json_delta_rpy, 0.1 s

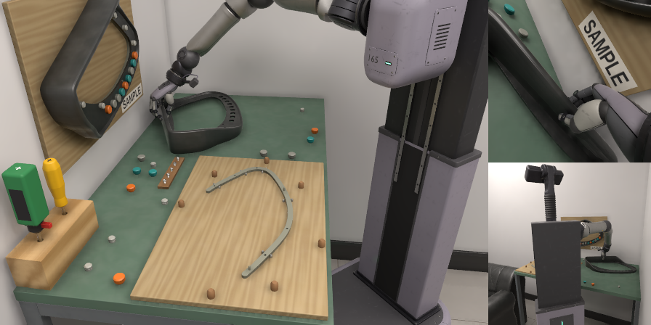R 441 -569 45, -1 0 -100, 97 -25 -1, 4, tips 13 32 103, 19 48 104, 5 48 102, -8 34 49. Base. Camera 880 645 583, -45 -75 -49, -85 53 -1

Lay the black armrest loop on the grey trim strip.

{"arm": {"position": {"x": 0.1, "y": -0.6, "z": 2.7}, "rotation": {"roll": 0.6, "pitch": 2.9, "yaw": 0.0}, "grip": 0.00, "thumb": {"thumb_x": -0.1, "thumb_y": -1.0, "thumb_z": 1.0}}}
